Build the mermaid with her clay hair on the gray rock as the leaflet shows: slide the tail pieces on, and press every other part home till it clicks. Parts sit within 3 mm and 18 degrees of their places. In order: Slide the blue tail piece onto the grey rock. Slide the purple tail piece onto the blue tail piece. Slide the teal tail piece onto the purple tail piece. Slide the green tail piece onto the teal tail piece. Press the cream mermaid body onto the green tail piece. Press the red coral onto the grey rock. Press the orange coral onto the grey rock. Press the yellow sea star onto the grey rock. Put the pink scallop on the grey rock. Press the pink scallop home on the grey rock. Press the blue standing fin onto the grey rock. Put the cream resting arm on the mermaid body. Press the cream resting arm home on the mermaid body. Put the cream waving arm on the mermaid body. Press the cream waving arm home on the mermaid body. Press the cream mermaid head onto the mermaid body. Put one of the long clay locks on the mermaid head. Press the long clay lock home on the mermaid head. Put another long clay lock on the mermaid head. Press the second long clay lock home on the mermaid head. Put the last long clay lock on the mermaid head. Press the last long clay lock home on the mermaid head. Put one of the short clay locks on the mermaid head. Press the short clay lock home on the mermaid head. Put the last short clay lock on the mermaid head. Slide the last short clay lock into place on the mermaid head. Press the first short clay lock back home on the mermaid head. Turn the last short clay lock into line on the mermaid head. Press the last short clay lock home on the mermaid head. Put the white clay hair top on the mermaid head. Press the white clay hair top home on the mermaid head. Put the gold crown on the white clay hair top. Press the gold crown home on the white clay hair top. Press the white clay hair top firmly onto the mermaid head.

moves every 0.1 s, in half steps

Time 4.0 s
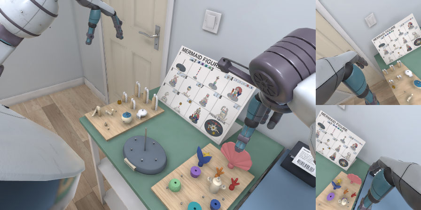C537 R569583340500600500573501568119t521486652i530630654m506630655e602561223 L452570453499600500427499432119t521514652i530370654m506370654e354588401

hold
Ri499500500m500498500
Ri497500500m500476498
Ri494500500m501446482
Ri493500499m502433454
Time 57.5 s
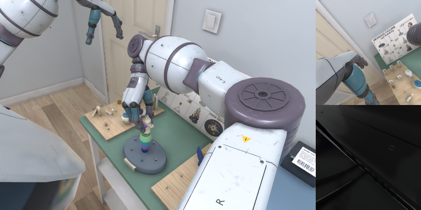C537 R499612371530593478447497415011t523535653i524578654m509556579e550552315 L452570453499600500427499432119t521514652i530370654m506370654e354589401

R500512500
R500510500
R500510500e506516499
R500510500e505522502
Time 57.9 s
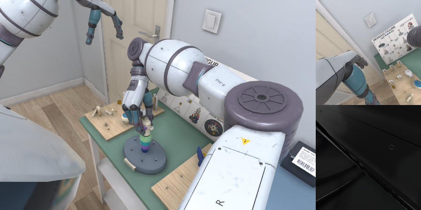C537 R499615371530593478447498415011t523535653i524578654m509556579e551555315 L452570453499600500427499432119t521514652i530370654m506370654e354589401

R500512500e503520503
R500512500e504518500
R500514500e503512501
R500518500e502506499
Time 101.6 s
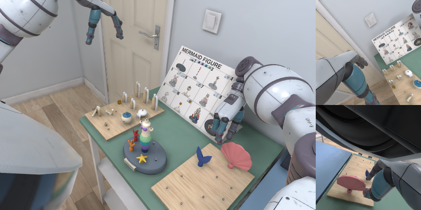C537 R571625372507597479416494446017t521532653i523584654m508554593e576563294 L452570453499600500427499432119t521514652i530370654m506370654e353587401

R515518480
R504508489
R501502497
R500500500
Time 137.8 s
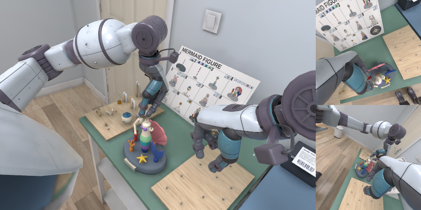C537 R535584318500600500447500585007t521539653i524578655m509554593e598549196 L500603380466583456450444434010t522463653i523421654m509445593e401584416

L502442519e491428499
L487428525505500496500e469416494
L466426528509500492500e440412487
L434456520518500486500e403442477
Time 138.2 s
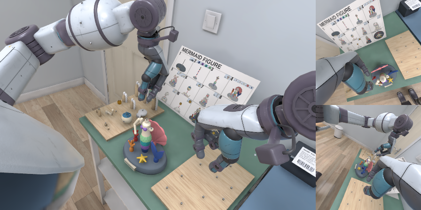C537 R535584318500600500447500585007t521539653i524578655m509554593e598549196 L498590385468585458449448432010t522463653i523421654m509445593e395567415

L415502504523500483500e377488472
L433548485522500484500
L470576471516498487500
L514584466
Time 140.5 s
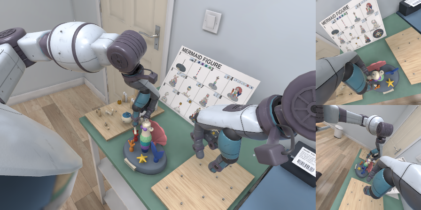C537 R535584318500600500447500585007t521539653i524578655m509554593e598549196 L495612377480594472444465425010t522463653i523421654m509445593e385572413

L497500503
L499500503
L499500503
L499500503
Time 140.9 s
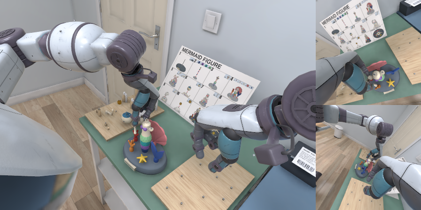C537 R535584318500600500447500585007t521539653i524578655m509554593e598549196 L494612377480594472444465425010t522463653i523421654m509445593e384572413

L499500503
L499500503
L500500504
L500500504
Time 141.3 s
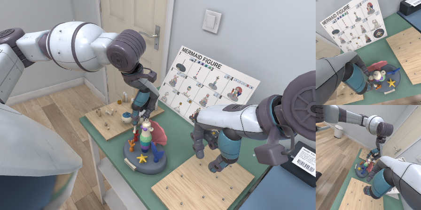C537 R535584318500600500447500585007t521539653i524578655m509554593e598549196 L494612378480594472444465425010t522463653i523421654m509445593e384572413

L499500503
L499500503
L499500503
L499500503
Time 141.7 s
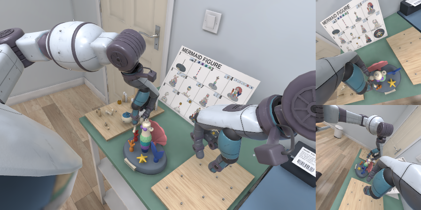C537 R535584318500600500447500585007t521539653i524578655m509554593e598549196 L494612378480594472444465425010t522463653i523421654m509445593e383572413

L499500503
L500500504
hold
L499500503
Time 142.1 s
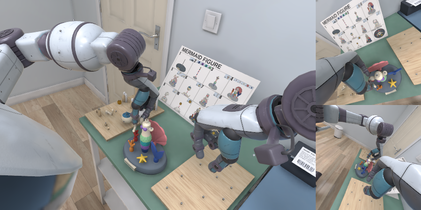C537 R535584318500600500447500585007t521539653i524578655m509554593e598549196 L494612379480594472444465425010t522463653i523421654m509445593e383572413

L499500503
hold
hold
L501500497
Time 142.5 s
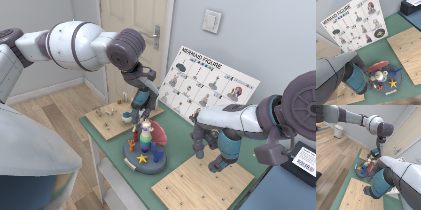C537 R535584318500600500447500585007t521539653i524578655m509554593e598549196 L494612379480594472444465425010t522463653i523421654m509445593e383572413

hold
L501500497
hold
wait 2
L496492502498500501500
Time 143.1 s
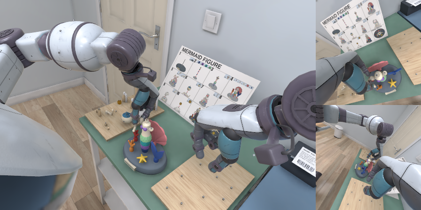C537 R535584318500600500447500585007t521539653i524578655m509554593e598549196 L494612379480594472444465425010t522463653i523421654m509445593e383572413

L494484502497500503500
L494478502492500508500
L499476503487502510500
L512478502483502512500
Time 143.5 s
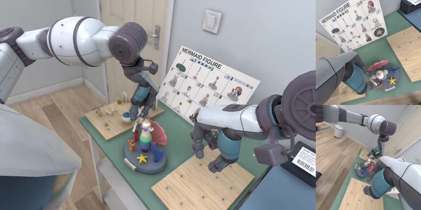C537 R535584318500600500447500585007t521539653i524578655m509554593e598549196 L493608379475591467445459427010t522463653i523421654m509445593e384571413

L524482500481500512500
L528490499484500513500
L526498500487500510500
L520504500492500506500e528492503
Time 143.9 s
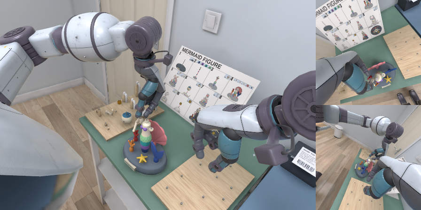C537 R535584318500600500447500585007t521539653i524578655m509554593e598549196 L498605379468585457449447433010t522463653i523421654m509445593e393570415

L512504502495500504500e516492502
L504502500e507498501
hold
hold
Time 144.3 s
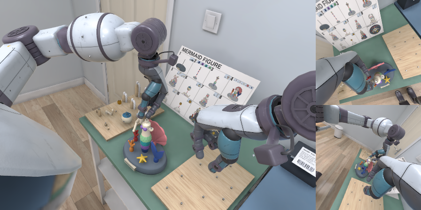C537 R535584318500600500447500585007t521539653i524578655m509554593e598549196 L499606379466583455450444434010t522463653i523421654m509445593e395570415

hold
hold
L502492506502498499500
L503486512504496498500
L504480520507494495500
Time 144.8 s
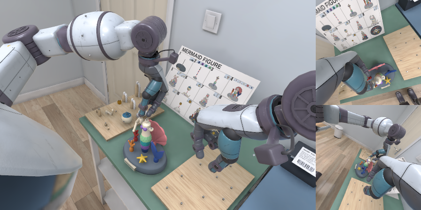C537 R535584318500600500447500585007t521539653i524578655m509554593e598549196 L500604380467584456451445432010t522463653i523421654m509445593e395569415

L505482526510490493500
L506490530513486490500
L506504530515484489500
L502524519518482490500
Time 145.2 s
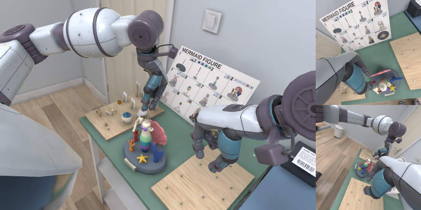C537 R535584318500600500447500585007t521539653i524578655m509554593e598549196 L501603386477589461454454424010t522463653i523421654m509445593e393568415

L496538506518482490500
L493542494514488492500
L493538490509492496500
L494528492506496498500
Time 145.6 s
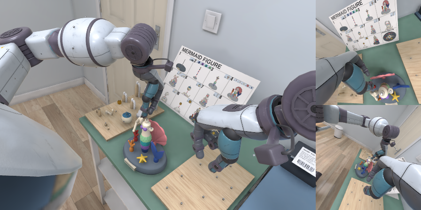C537 R535584318500600500447500585007t521539653i524578655m509554593e598549196 L501611386485594468460465416010t522463653i523421654m509445593e389571414

L498518496
L499508498
hold
hold
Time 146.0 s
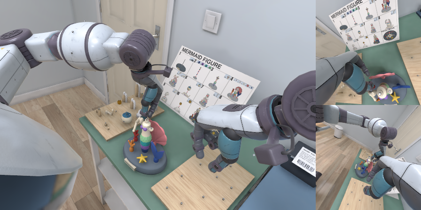C537 R535584318500600500447500585007t521539653i524578655m509554593e598549196 L500613386486594469460466415010t522463653i523421654m509445593e389572414

hold
L500502500
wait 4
L498500501
L496500500e495492498
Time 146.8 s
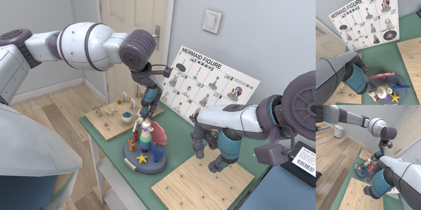C537 R535584318500600500447500585007t521539653i524578655m509554593e598549196 L500613386486594469460466415010t522463653i523421654m509445593e388572414

hold
L496498500
hold
L498500501
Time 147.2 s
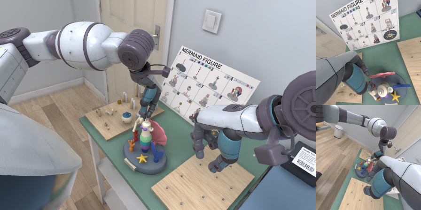C537 R535584318500600500447500585007t521539653i524578655m509554593e598549196 L499613386486594469460466415010t522463653i523421654m509445593e387571414

L498500501
L496500502
hold
L498500501
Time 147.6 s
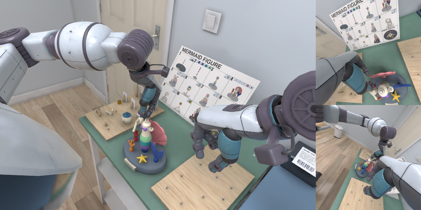C537 R535584318500600500447500585007t521539653i524578655m509554593e598549196 L499613386486594469460466415010t522463653i523421654m509445593e387571414

L497500499
L496500500
hold
hold
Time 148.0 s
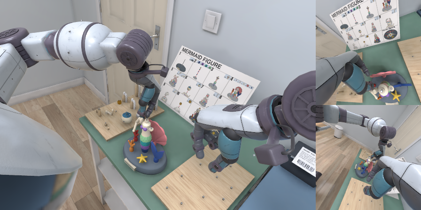C537 R535584318500600500447500585007t521539653i524578655m509554593e598549196 L498613386486594469460466415010t522463653i523421654m509445593e386571413

L497500499
L496500500
hold
hold
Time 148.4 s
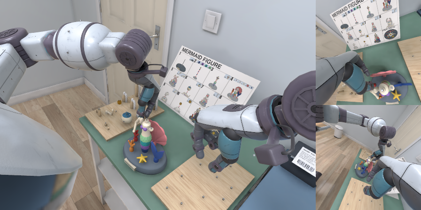C537 R535584318500600500447500585007t521539653i524578655m509554593e598549196 L498613386486594469460466415010t522463653i523421654m509445593e385571413

hold
L502500499
L504500500
hold
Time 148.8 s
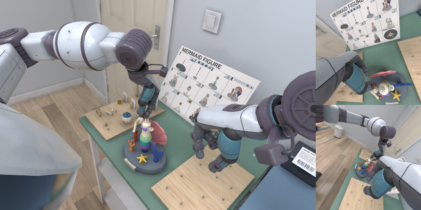C537 R535584318500600500447500585007t521539653i524578655m509554593e598549196 L498613386486594469460466415010t522463653i523421654m509445593e386571413

hold
hold
L504492505
L511482510
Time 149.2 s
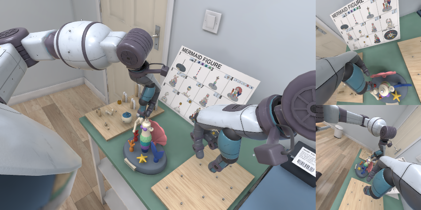C537 R535584318500600500447500585007t521539653i524578655m509554593e598549196 L499612386486594469460466415010t522463653i523421654m509445593e386571414

L516468513493500503500
L518462507486500508500
L511462491479500511500
L502470475475500513500
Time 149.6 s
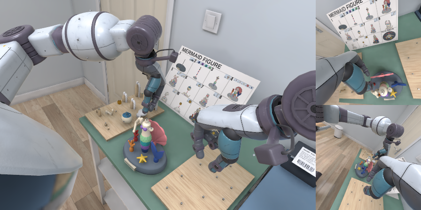C537 R535584318500600500447500585007t521539653i524578655m509554593e598549196 L501605386480589458462454419010t522463653i523421654m509445593e392569414

L491490469476500510500
L485508470483500507500
L486516478491500504500
L493512488e493498499
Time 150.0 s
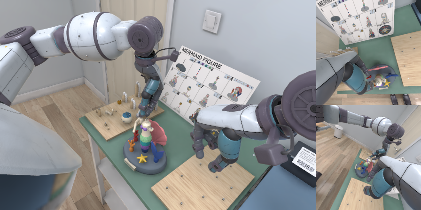C537 R535584318500600500447500585007t521539653i524578655m509554593e598549196 L499606380476583450465445425010t522463653i523421654m509445593e393570415

L498508494
hold
hold
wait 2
L491492499
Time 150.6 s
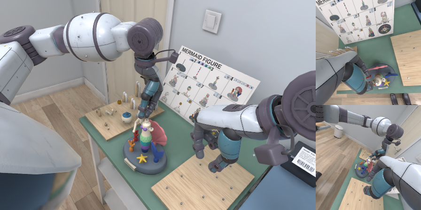C537 R535584318500600500447500585007t521539653i524578655m509554593e598549196 L498606380476583450465444425010t522463653i523421654m509445593e392570415

L480484500504500498500
L461480501509500496500
L447488503515500494500
L451516497520500491500
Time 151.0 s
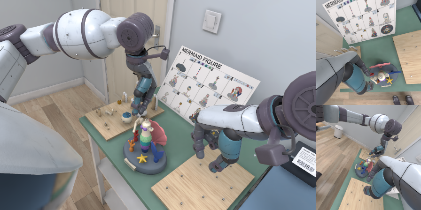C537 R535584318500600500447500585007t521539653i524578655m509554593e598549196 L492603380479587455463450422010t522463653i523421654m509445593e385569413

L470546491522500491500
L503550488518500492500
L528538488515500494500
L532522488509500496500
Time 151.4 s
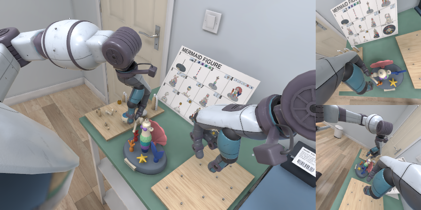C537 R535584318500600500447500585007t521539653i524578655m509554593e598549196 L490612379484593467461463416010t522463653i523421654m509445593e381572412

L520512491
L507504497
hold
L500500500
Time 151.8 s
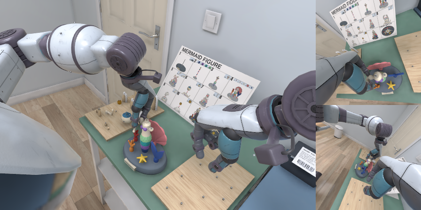C537 R535584318500600500447500585007t521539653i524578655m509554593e598549196 L493614377485594468460465415010t522463653i523421654m509445593e384572413

hold
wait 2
L501500502
hold
L499500503
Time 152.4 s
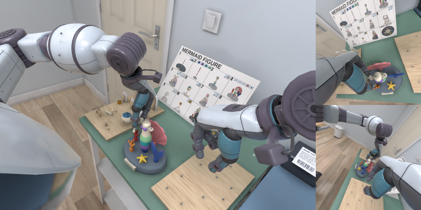C537 R535584318500600500447500585007t521539653i524578655m509554593e598549196 L493614378485594468460465415010t522463653i523421654m509445593e384572413

L499498503
L500498504
L500500504
hold
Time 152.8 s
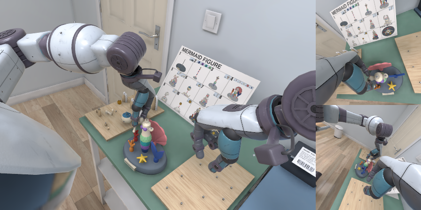C537 R535584318500600500447500585007t521539653i524578655m509554593e598549196 L493613378485594468460465415010t522463653i523421654m509445593e384572413

L499500503
L500500504
L500500504e493490499
L499500503e497494499
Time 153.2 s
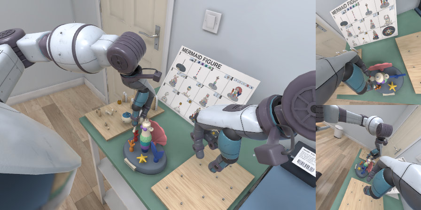C537 R535584318500600500447500585007t521539653i524578655m509554593e598549196 L493614379485594468460465415010t522463653i523421654m509445593e383572413

L499498503502500499500e497496499
Le500504500
hold
L499502498
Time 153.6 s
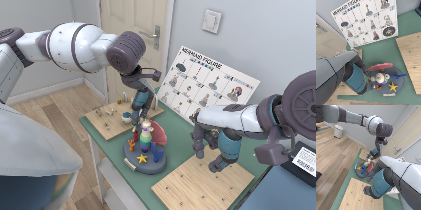C537 R535584318500600500447500585007t521539653i524578655m509554593e598549196 L493613380485594469460466415010t522463653i523421654m509445593e383572413

L500500496
hold
hold
hold
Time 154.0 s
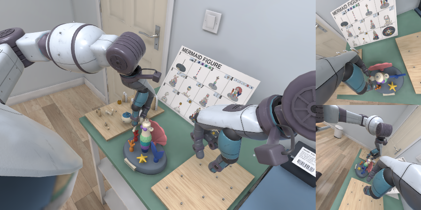C537 R535584318500600500447500585007t521539653i524578655m509554593e598549196 L493613379485594469460466415010t522463653i523421654m509445593e383572413

L497494503498500501500
L492486508494500502500
L491476508489500505500
L493470509485500506500
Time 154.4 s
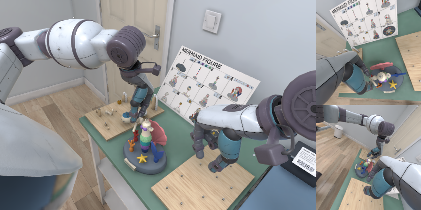C537 R535584318500600500447500585007t521539653i524578655m509554593e598549196 L492610380483592464461460417010t522463653i523421654m509445593e382571413

L507470506482500508500
L522476501478500509500
L532488497481500511500
L532498497486500508500e541496509
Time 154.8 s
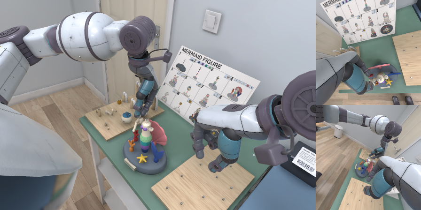C537 R535584318500600500447500585007t521539653i524578655m509554593e598549196 L496605380477585452464447423010t522463653i523421654m509445593e388570414

L524504496491500504500e530494504
L514504498494500502500
L506502499
hold
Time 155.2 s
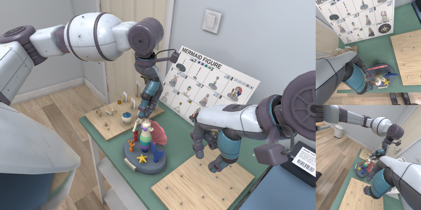C537 R535584318500600500447500585007t521539653i524578655m509554593e598549196 L498606379476583449465444425010t522463653i523421654m509445593e393569415

L502500499
hold
hold
hold
L499490509501498497500
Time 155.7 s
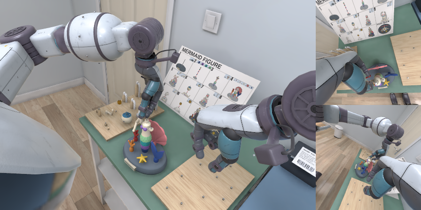C537 R535584318500600500447500585007t521539653i524578655m509554593e598549196 L499606379476583449465444425010t522463653i523421654m509445593e393569415

L500482520505496496500
L496478532509490496500
L497484538515486496500
L500508535519482494500
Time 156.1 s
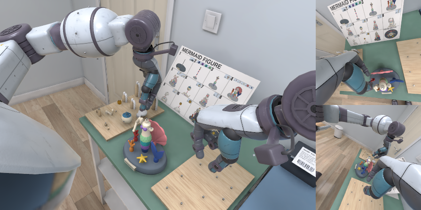C537 R535584318500600500447500585007t521539653i524578655m509554593e598549196 L499602386483587455469452418010t522463653i523421654m509445593e390568414

L504534524523480492500
L502548504521482493500
L501544487517486495500
L499532483511492495500
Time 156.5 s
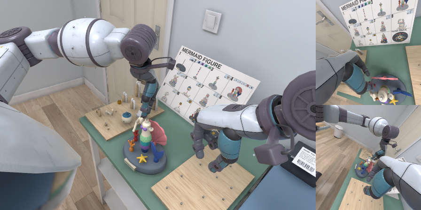C537 R535584318500600500447500585007t521539653i524578655m509554593e598549196 L499611387492593465478464409010t522463653i523421654m509445593e389571414

L499520487506496498500
L499510494
hold
L500502500
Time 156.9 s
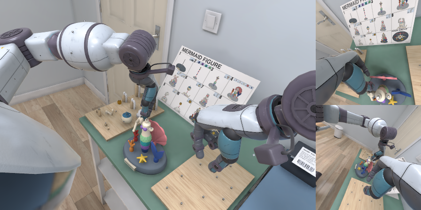C537 R535584318500600500447500585007t521539653i524578655m509554593e598549196 L499613386493594466478466409010t522463653i523421654m509445593e389571414

Le497492499
hold
hold
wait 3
L498500501
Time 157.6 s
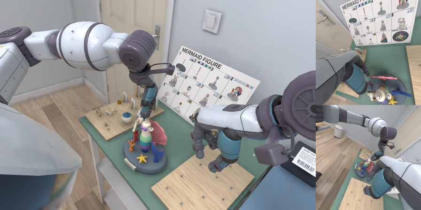C537 R535584318500600500447500585007t521539653i524578655m509554593e598549196 L499613386493594466478465409010t522463653i523421654m509445593e388570414

L496498500
hold
L498500501
L498500501
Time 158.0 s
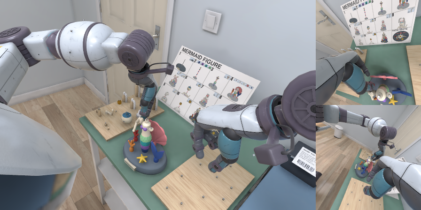C537 R535584318500600500447500585007t521539653i524578655m509554593e598549196 L499613386493594466478465409010t522463653i523421654m509445593e388570414

L496500502
hold
L496500500
hold
